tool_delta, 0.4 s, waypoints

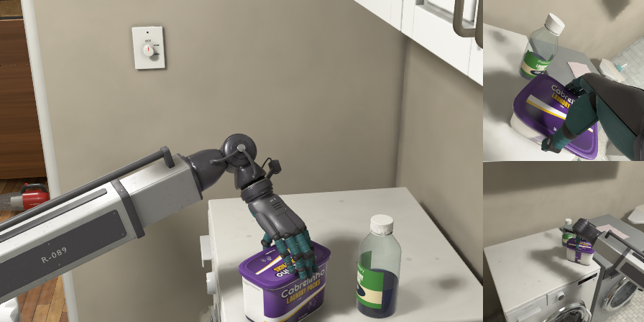R 78 692 1122, 5 100 -2, 69 -5 -73, 93, tips 16 -15 121, 21 107 117, 4 107 122, -12 109 117, -28 97 101. Camera 806, -1 39 92, 100 2 0

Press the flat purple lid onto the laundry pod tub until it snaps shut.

R500501496501500500498t501533503i499475506m500488502r500496501l500501500
